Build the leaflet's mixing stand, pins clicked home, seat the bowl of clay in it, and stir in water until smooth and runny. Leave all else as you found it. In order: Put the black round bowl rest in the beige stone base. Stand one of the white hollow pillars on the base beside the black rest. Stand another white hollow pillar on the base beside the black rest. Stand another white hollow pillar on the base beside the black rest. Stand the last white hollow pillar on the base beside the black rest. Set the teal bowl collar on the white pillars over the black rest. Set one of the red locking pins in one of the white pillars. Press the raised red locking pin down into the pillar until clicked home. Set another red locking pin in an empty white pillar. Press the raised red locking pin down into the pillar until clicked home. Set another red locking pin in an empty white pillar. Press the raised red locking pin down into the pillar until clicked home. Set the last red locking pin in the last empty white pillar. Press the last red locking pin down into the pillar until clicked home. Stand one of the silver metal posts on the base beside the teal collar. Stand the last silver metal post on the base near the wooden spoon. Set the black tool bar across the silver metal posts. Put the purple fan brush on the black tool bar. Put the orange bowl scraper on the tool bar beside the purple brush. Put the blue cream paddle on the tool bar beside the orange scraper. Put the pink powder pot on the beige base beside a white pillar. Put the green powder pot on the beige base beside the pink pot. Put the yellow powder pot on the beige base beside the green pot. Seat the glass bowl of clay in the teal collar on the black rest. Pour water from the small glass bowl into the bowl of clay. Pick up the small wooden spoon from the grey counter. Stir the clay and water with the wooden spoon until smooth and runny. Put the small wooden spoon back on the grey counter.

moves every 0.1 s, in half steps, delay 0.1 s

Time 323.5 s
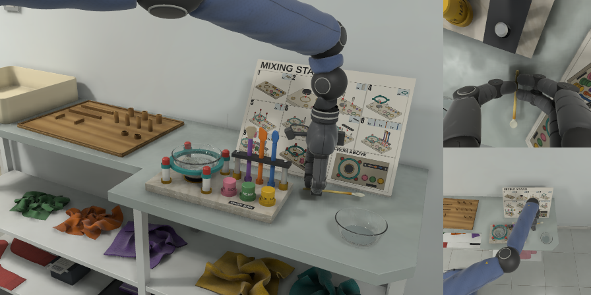C524 R560625483500600500516500599000t500488658i515509660m485509660e479506416

R495458498
hold
R497492499
hold
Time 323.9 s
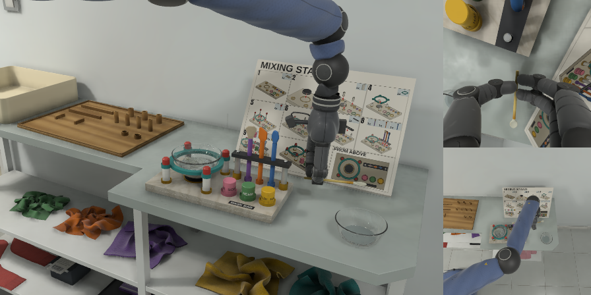C524 R560619483500600500516500599000t500488658i515509660m485509660e479501415

hold
R494478501
R487456501501502502500
R471430509502508510500e498466514
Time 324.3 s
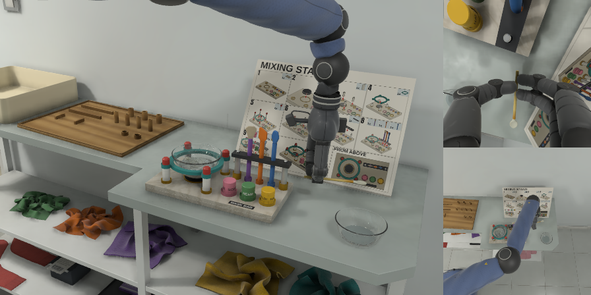C524 R559615483500600500517500599000t500488658i515509660m485509660e479499413

R454414515504514518500e496448520
R438402523507516523500e494436520
R430398524508518527500e492434517
R423398525507520530500e490436516
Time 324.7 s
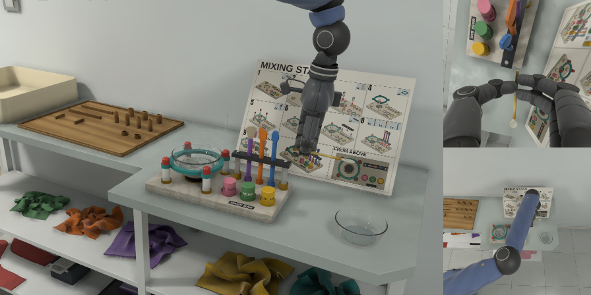C524 R548597487486599506527498596000t500488658i515509660m485509660e477485412

R422400523508522532500e488434512
R415408522511522532500e489448492
R405416523513524533500e491458471
R395432520517526536500e495492436
